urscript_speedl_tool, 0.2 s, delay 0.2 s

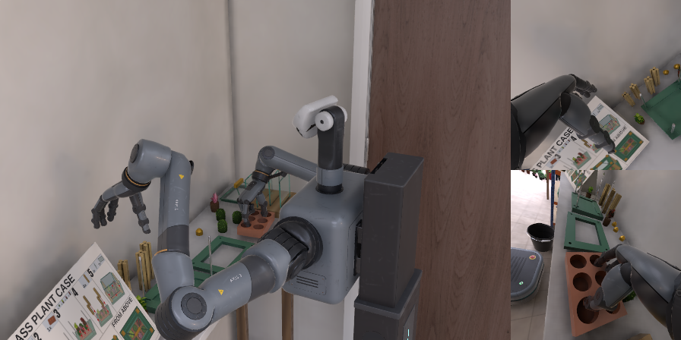R -27 982 1864, 12 98 -17, -81 0 -59, 37, tips 15 9 123, 27 81 125, 6 44 67, -13 41 59. L -327 684 1299, 0 100 0, 88 0 -47, 96, tips 17 13 122, 29 -106 123, 6 -107 125, -18 -107 121. Camera 1015, -1 39 92, 100 3 0

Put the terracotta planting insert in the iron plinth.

speedl(in_tool([0.097, 0.145, -0.149, -0.01, 0.00, 0.05]), a=5) # right
rq_move(196) # right
set_thumb([0.009, 0.003, 0.000]) # right
set_index([0.000, 0.000, 0.000]) # right
set_middle([0.000, 0.005, -0.007]) # right
set_ring([0.000, 0.000, 0.000]) # right
speedl(in_tool([0.000, 0.000, 0.000, 0.00, 0.00, 0.00]), a=5) # left
rq_move(0) # left
set_thumb([0.000, 0.000, 0.000]) # left
set_index([0.000, 0.000, 0.000]) # left
set_middle([0.000, 0.000, 0.000]) # left
set_ring([0.000, 0.000, 0.000]) # left
